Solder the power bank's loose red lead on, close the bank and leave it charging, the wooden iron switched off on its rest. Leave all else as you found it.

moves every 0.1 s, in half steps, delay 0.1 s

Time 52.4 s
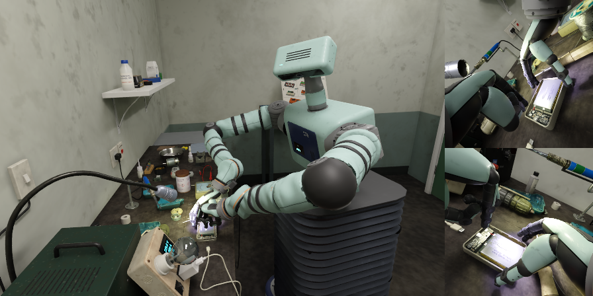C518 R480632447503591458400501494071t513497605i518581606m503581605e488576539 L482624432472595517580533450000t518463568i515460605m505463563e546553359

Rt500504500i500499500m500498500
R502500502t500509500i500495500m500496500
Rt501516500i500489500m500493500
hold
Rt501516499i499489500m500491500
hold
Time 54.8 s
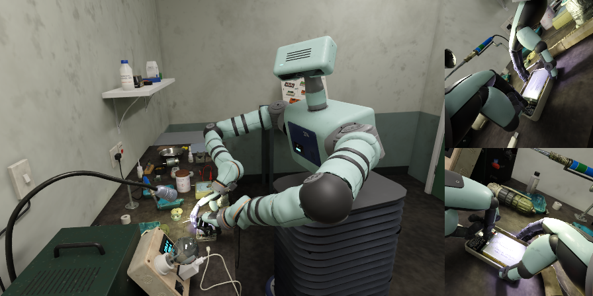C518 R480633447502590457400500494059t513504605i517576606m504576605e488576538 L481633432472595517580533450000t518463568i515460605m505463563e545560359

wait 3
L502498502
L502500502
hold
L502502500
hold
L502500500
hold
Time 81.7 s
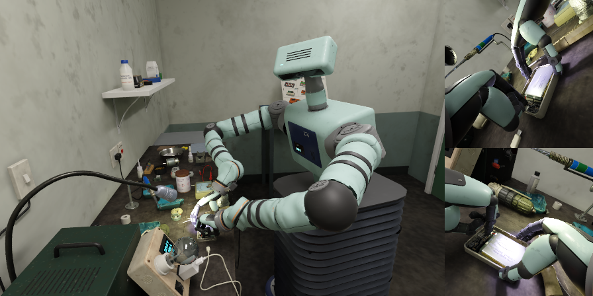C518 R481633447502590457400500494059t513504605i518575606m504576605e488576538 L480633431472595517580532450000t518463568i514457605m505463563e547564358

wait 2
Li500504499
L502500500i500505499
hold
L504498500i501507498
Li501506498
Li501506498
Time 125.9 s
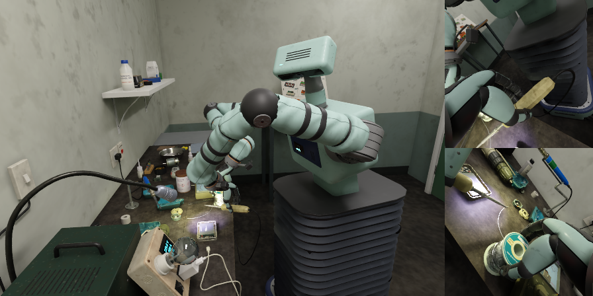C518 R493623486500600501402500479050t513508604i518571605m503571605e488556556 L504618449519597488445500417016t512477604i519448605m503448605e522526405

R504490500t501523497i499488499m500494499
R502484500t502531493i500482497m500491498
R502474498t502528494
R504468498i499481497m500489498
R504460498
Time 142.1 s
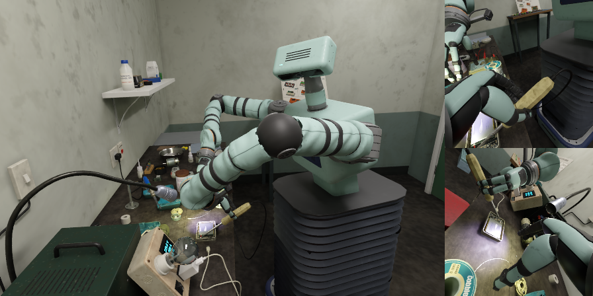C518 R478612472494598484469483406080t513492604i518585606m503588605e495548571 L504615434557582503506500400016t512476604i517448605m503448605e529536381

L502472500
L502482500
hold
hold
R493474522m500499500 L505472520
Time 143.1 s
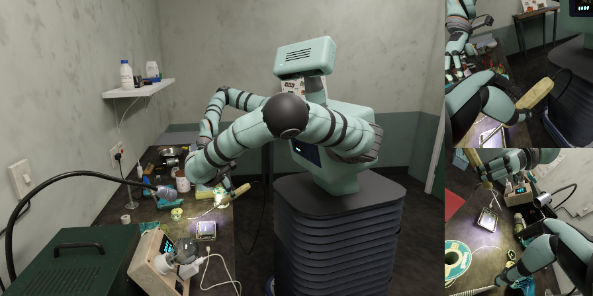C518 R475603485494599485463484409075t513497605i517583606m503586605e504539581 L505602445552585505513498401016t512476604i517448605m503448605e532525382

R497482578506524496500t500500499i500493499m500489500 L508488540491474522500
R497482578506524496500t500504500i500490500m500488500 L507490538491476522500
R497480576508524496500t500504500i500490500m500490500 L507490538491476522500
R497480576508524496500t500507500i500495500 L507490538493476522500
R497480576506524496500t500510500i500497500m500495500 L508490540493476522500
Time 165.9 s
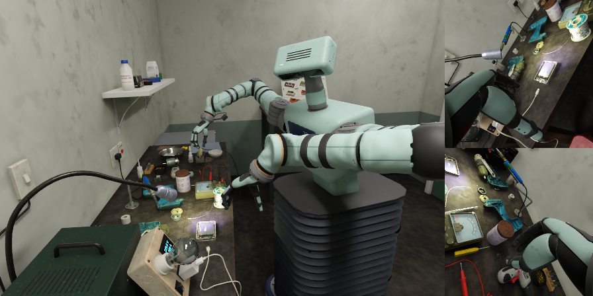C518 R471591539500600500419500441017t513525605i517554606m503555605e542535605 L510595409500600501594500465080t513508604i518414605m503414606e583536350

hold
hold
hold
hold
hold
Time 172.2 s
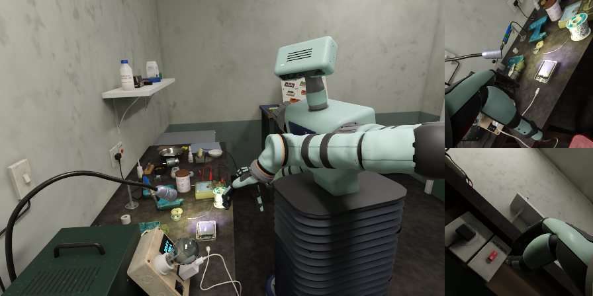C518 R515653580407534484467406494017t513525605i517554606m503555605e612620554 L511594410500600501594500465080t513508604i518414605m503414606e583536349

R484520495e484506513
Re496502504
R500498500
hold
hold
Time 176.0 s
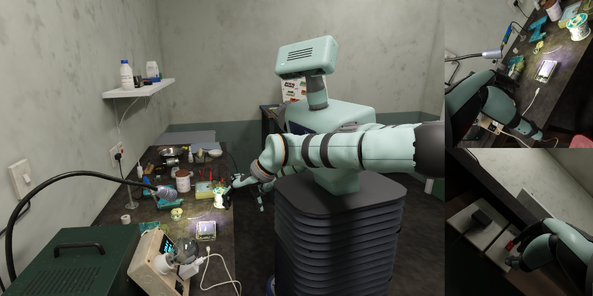C518 R506660577407534484466406495020t513524605i519561607m503554605e604621565 L511594410500600501594500465080t513508604i518414605m503414606e583536349

hold
R516476505
R536446511
R549426514
R549418516500500500500
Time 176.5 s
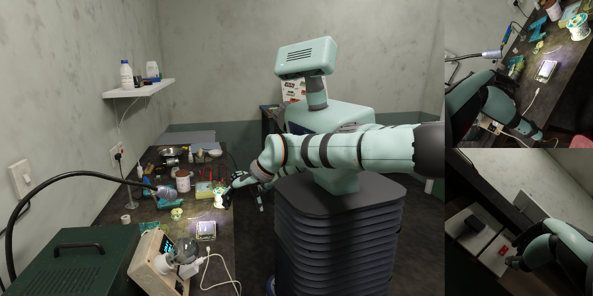C518 R510655578408535484466406495017t513524605i518555606m503555605e609618566 L510595410500600500594500465080t513508604i518414605m503414606e583536349

R535414517502498494500
R513410520503496486500
R493406520503496480500
R481406523505496478500
R475408521505496476500
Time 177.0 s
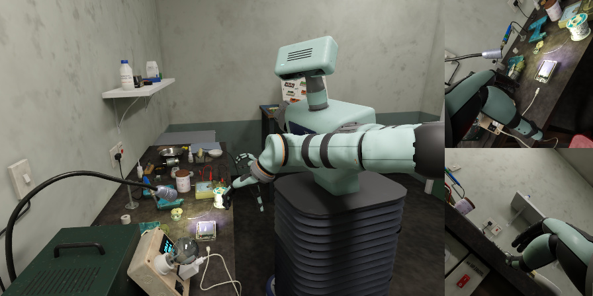C518 R516632583412545484456411492017t513524605i518555606m503555605e624600572 L511595410500600501594500465080t513508604i518414605m503414606e583536349

R473406521505494474500
R473406521505494474500
R473408519507496474500
R480434513505498482500
R492468504
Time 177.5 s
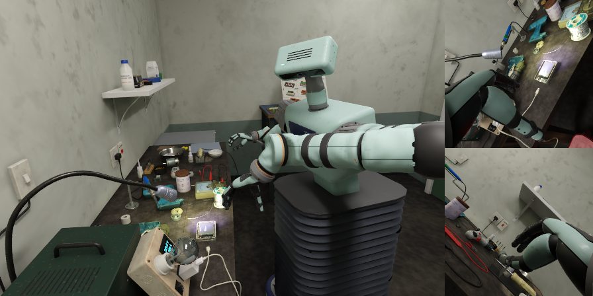C518 R509608589428567483435426484017t513524605i518555606m503555605e622571592 L511594410500600500594500465080t513508604i518414605m503414606e583536349

R500490502
hold
hold
hold
hold
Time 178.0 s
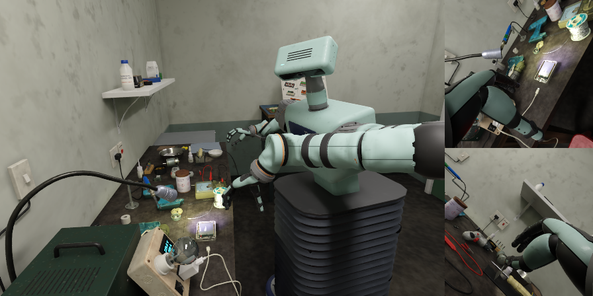C518 R507604589430569483433428483017t513524605i518555606m503555605e621567593 L511594410500600500594500465080t513508604i518414605m503414606e583536349

R498500496498498500500
R491504486494498500500
R483512475486496501500
R472516461480492501500
R464520445476488501500
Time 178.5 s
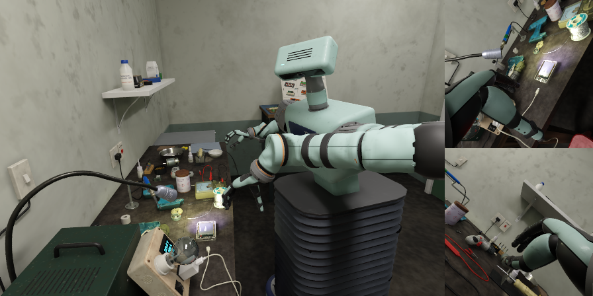C518 R504606585430568476433427487017t513524605i518555606m503555605e619570595 L511594410500600500594500465080t513508604i518414605m503414606e583536349

R455522430472486501500e453564518
R449520414468482499500e439572516
R444516398464476497500
R441510382464472495500
R443502368466468493500
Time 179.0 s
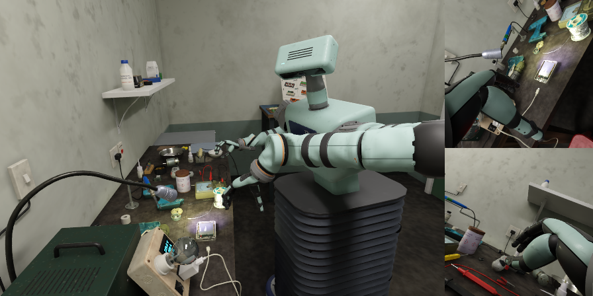C518 R490612560438556446434425498017t513524605i518555606m503555605e604587600 L511594410500600500594500465080t513508604i518414605m503414606e583535349

R448494358468464493500e382556513
R456486354472460491500e372548505
R464476351478458491500e362534501
R476470353484456491500e356516498
R484470358492456488500e354498492
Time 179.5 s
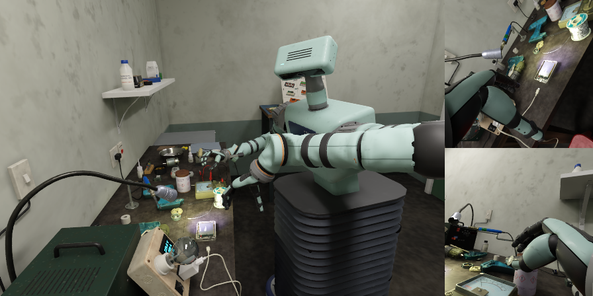C518 R479609519467541415430429493017t513524605i518555606m503555605e571602601 L511595410500600500594500465080t513508604i518414605m503414606e583536349

R491470372500460490500
R498470386504464490500
R500472402510468492500
R497474420516472493500
R494478438520478495500
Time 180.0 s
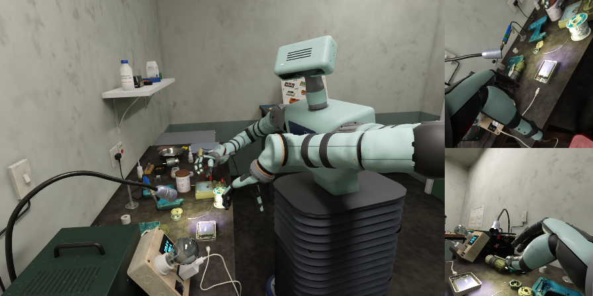C518 R478603487501545410430436468017t513524605i518555606m503555605e535597596 L511595410500600500594500465080t513508604i518414605m503414606e583535349

R488478456522486497500
R481478471522492499500
R475476485520496499500
R472474495520502501500
R470474503518506503500
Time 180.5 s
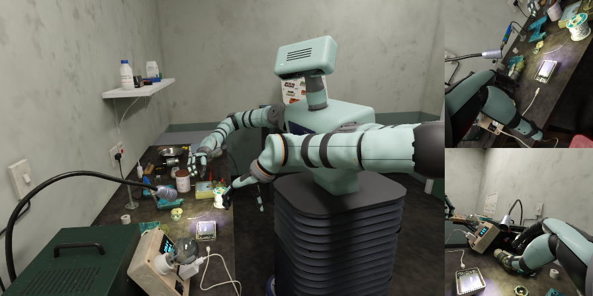C518 R473598478510560421433445450017t513524605i518555606m503555605e513576591 L511595410500600500594500465080t513508604i518414605m503414606e583535349

R468474507514508503500
R470474511512508502500e484438491
R474474513510508502500e490440494
R476476513506508504500
R482480511504506502500
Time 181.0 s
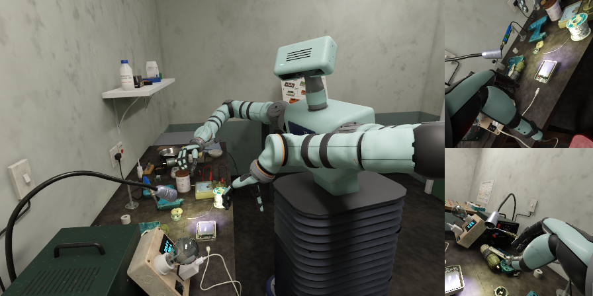C518 R464592480503569428431449449017t513524605i518555606m503555605e508559589 L511595410500600500594500465080t513508604i518414605m503414606e583536349

R490484508504504502500
R496490506502504502500
hold
R500496500500500500500
hold
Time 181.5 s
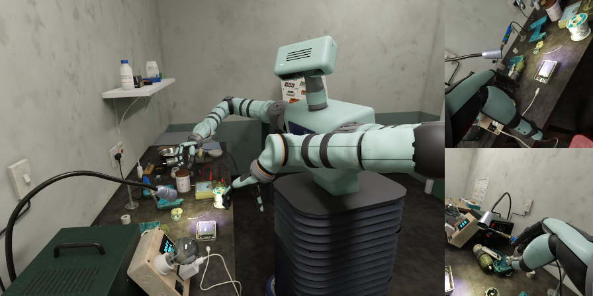C518 R462590482500571429429450450017t513524605i518555606m503555605e509554589 L511595410500600500594500465080t513508604i518414605m503414606e584536349

hold
R501526468494500496500
R499552434488500492500
R497562422486500491500
R497562422488500490500
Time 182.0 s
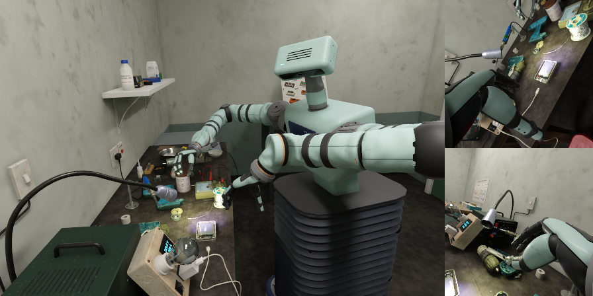C518 R461597472503567425428450453017t513524605i518555606m503555605e504563584 L511594410500600500594500465080t513508604i518414605m503414606e584536349

R497562424488502490500
R497558426486502491500
R488552438486502491500
R478544453490504490500
R475536467492504490500
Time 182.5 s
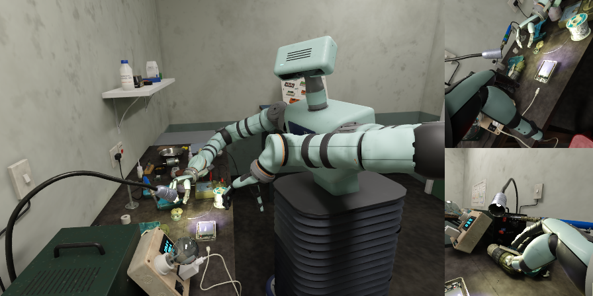C518 R458613453509557418422452459017t513524605i518555606m503555605e500589567 L511594410500600500594500465080t513508604i518414605m503414606e584536349

R473526477492504490500
R471522481494506490500
R473520483494506492500
R486510491
hold
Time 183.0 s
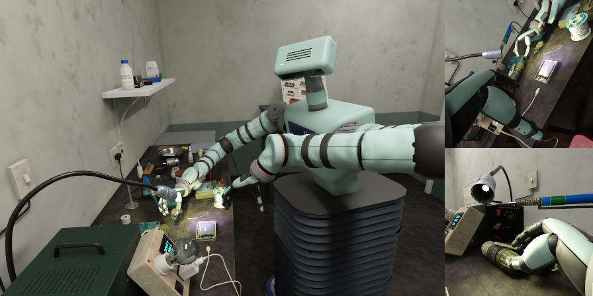C518 R451621447510550414417457465017t513524605i518555606m503555605e500597556 L511595410500600500594500465080t513508604i518414605m503414606e584536349

R502496502500500500500
R502496502
hold
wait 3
R502496504
hold
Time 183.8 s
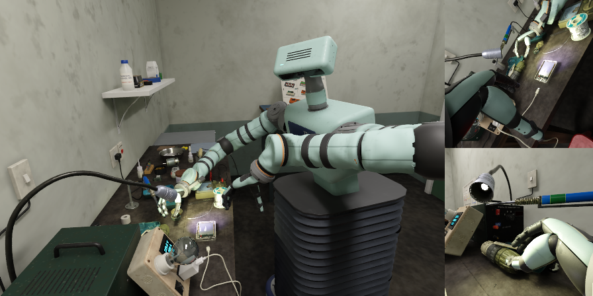C518 R451621447510550414417457465017t513524605i518555606m503555605e500598556 L511595410500600501594500465080t513508604i518414605m503414606e584536349

hold
hold
R486500503500508500500
R472502501500514500500
R468502501500514502500
R470502499500514502500
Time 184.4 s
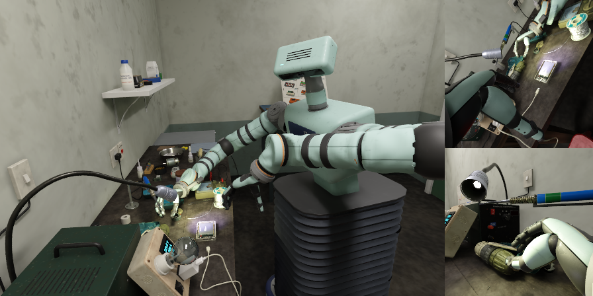C518 R447621447506550414415457469017t513524605i518555606m503555605e501599555 L511595410500600501594500465080t513508604i518414605m503414606e584536349

R472502495500512502500
R474500493502506502500
R480498489506500502500
R481496485508496500500
R481496485508494500500
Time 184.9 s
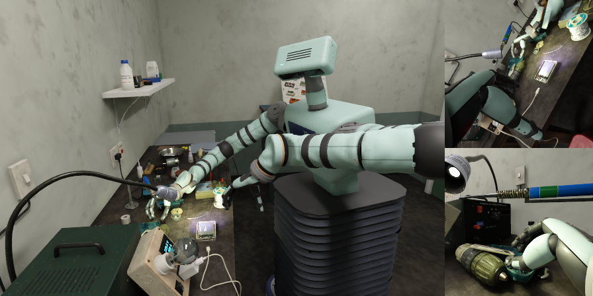C518 R439622445499552415414456474017t513524605i518555606m503555605e499599549 L511595410500600501594500465080t513508604i518414605m503414606e584536349

R481496487508494502500
R485498485510494502500
R487498484510494502500
R493498486510492504500
R502500488510490504500
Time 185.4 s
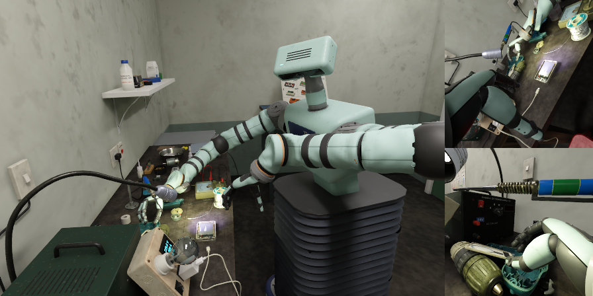C518 R434623440504559419416458465017t513524605i518555606m503555605e493590542 L511595409500600501594500465080t513508604i518414605m503414606e584536349

R504502488510492504500
R504502488512492506500
R506502488512492506500
R504502490510492506500
R504502492506494508500
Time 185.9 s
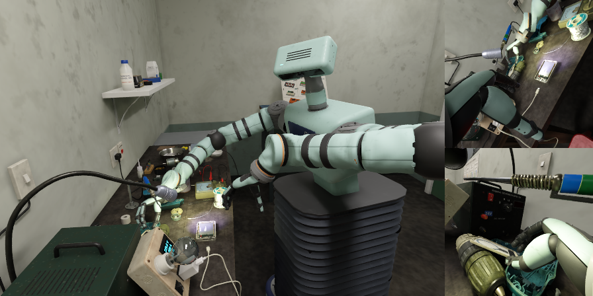C518 R435625436507567426422458454017t513524605i518555606m503555605e490583536 L511595409500600501594500465080t513508604i518414605m503414606e584536349

R504502492504498510500
R502502494502500510500
R502500496500500510500
R502500496500500510500
R502502494500500510500
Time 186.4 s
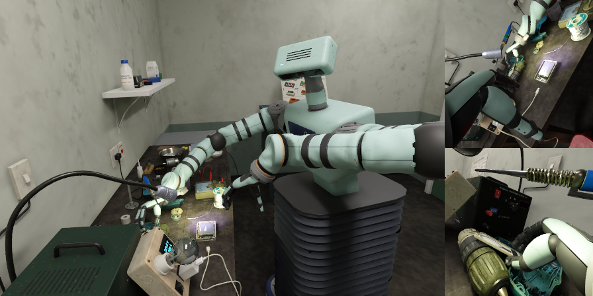C518 R435626434504570429426454451017t513524605i518555606m503555605e491584533 L511595409500600501594500465080t513508604i518414605m503414606e584536349

hold
R502498502500502502500
hold
hold
hold
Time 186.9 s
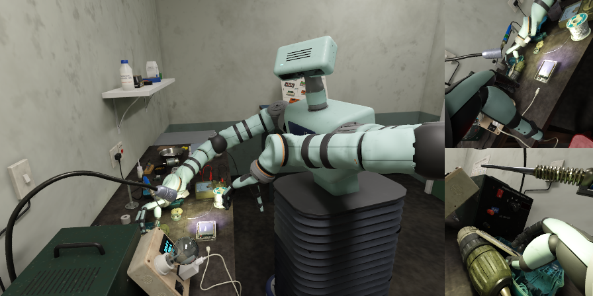C518 R434627433500571429428451451017t513524605i518555606m503555605e491587533 L511595409500600501594500465080t513508604i518414605m503414606e584536349

Rt500506500i500494500m500495500
hold
Rt500506500i500493500m500495500
Rt500506500i500493500m500495500
Rt500506500i500493500m500495500
Rt500506500i500494499m500495500
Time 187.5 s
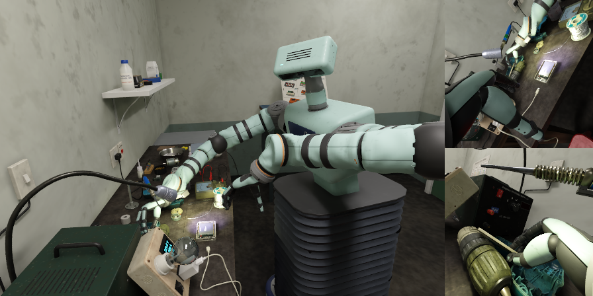C518 R434627433500571429428451451005t513531605i518548606m503549605e491587533 L511595409500600501594500465080t513508604i518414605m503414606e584536349

Rt500504498m500499499
Rt501508497i500495498m500498498
Rt501510496i499495498m500498498
hold
hold
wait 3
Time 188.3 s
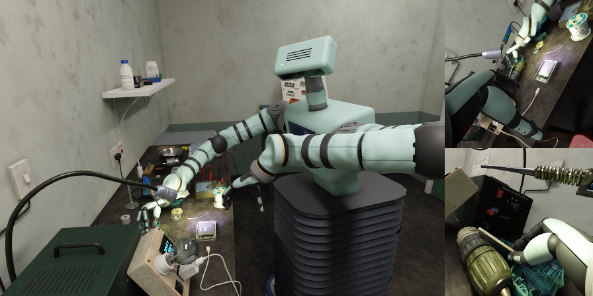C518 R434627433500570429428450451000t512532605i517543606m503547605e492587533 L511595409500600501594500465080t513508604i518414605m503414606e584536349

R504494502494504500500t502513495i500493497m500497499
R508488504488510500500t502515494i500492496m500496498
R510486504484512501500
R510486504484514501500
R510484504484512501500
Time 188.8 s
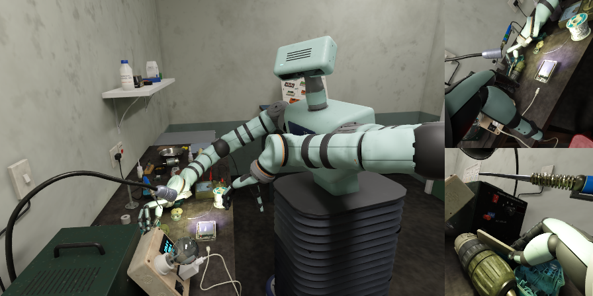C518 R435625433494564423425447461000t512533604i518542605m503546604e494593535 L511595409500600501594500465080t513508604i518414605m503414606e584536349

R510482506486512505500
R510482506488510506500
R510482508488510506500
R516482511488506504500
R521484517490500504500
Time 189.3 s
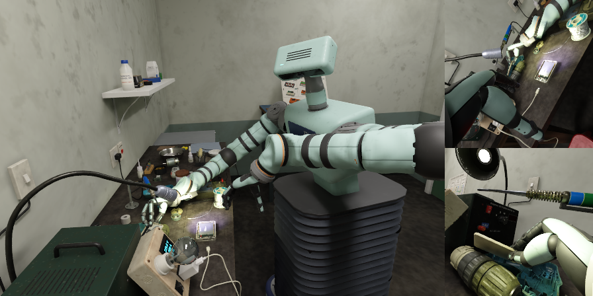C518 R438621434485555418424440474000t512533604i518542605m503546604e502605537 L511595409500600501594500465080t513508604i518414605m503414606e584536349

R523486519492496504500
R525488521494494504500
R527488521494492504500
R529484521496492502500
R531474527504494500500
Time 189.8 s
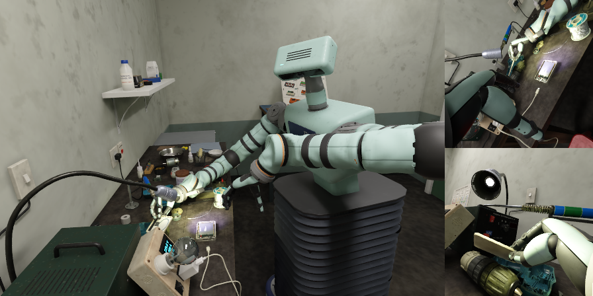C518 R444618439486549414427436475000t512533604i518542605m503546604e506610543 L511595409500600501594500465080t513508604i518414605m503414606e584536349

R533466531510498498500
R533462533514500495500
R535460531516500495500
R537458531518502495500
R539458530520502493500
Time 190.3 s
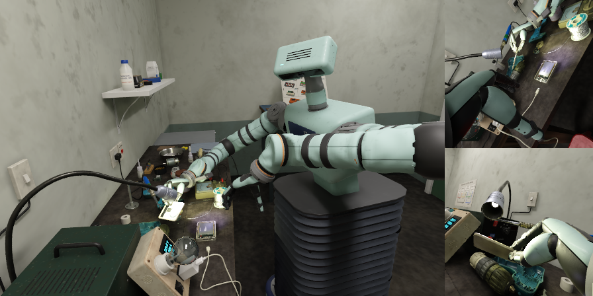C518 R453609447488559420426441468000t512533604i518542605m503546604e502600558 L511595410500600501594500465080t513508604i518414605m503414606e584536349

R541458530520502493500e474416539
R537462529520502493500e479422531
R523476519514500495500e489452516
Re494480504
R502496502
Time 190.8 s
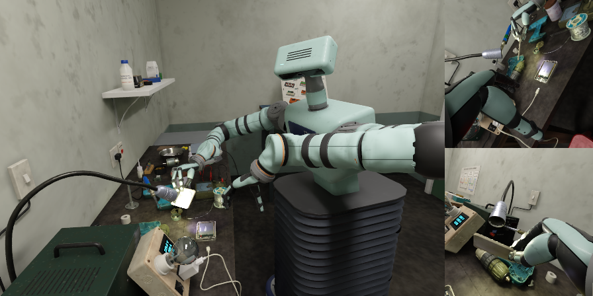C518 R461602454490571430423450461000t512533604i518542605m503546604e497583567 L511594410500600501594500465080t513508604i518414605m503414606e584535349

hold
R502496502498500500500 L500496504502498500500
R503494514488506496500 L493492516512494502500
R503492526480512493500 L481488531524488505500
R503490532476514491500 L475488537528486505500
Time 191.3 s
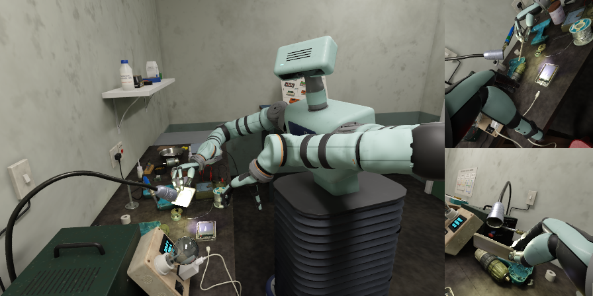C518 R461601456489567427420450466000t512533604i518542605m503546604e499584568 L509594412499600507595503469080t513508604i518414605m503414606e583536349

R503492534474514491500 L476488539530486505500
R503492534474516491500 L477488537530486505500
R503492532474516491500t504514495i499494497m501497499 L477488537530486505500
R505492530474514493500e544552508 L477488537530484505500
R505492532474514493500e544550506 L477488537530484505500
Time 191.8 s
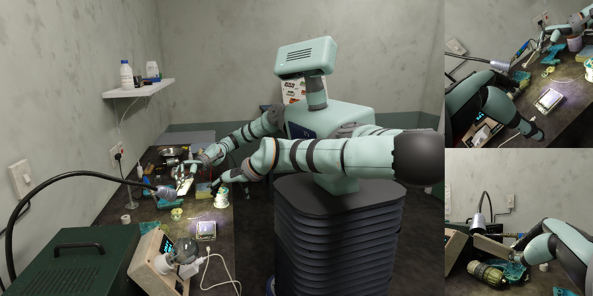C518 R462599464484549415413452489000t512533604i518542605m503546605e510598574 L501591423492594534598514485080t513508604i518414605m503414606e577538349

R505492530474516491500e548552500 L477488537530486507500
R503492530474516491500 L477488537530486507500
R503490530474514493500 L477490537530484505500
R505492532474514493500 L477492537530484505500
R503492530474516491500 L475490537530486505500
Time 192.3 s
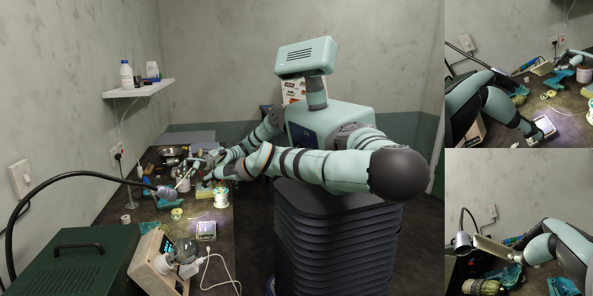C518 R462597473475529408409460512000t513533604i518542605m504546605e523611575 L494588434482580557598520504080t513508604i518414605m503414606e569545350

R503492530474516491500 L476490539530486505500
R505492530476516491500 L478490539530484507500
R505492530476514491500 L478490539530484507500e463560515
R505490528474514493500e545534474 L478490539530484505500
R505490528474516493500 L478490539530484505500
